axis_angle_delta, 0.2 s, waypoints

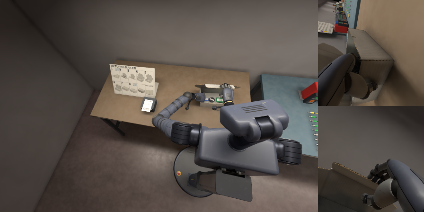R 518 -14 1085, 71 18 -68, 69 1 72, 36, tips 15 22 124, 21 73 126, 4 72 126, -12 73 121, -27 75 109. L 545 109 878, 59 -6 -81, 10 99 0, 3, tips 14 -35 124, 20 -54 125, 3 -53 124, -12 -52 121, -28 -50 109. Base. Camera -135 226 2022, 42 18 -89, 21 -97 -10

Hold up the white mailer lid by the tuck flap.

right position: 2.1 0.5 -0.4; rotation: -0.34 -0.94 -0.04 9.5; gripper: 1.1; thumb: 0.2 2.0 -0.5; index: 0.0 -1.2 -0.3; middle: 0.0 -0.6 -0.2; ring: 0.0 -0.6 0.0; little: 0.0 -0.6 0.0
left position: -0.1 0.0 -0.5; rotation: -0.30 0.95 -0.11 0.4; gripper: 0.0; thumb: 0.7 -3.5 -1.7; index: 0.0 1.9 -0.9; middle: 0.2 1.0 -0.6; ring: 0.1 0.1 -0.2; little: 0.1 0.1 0.0
base: 0.0 0.0 0.0
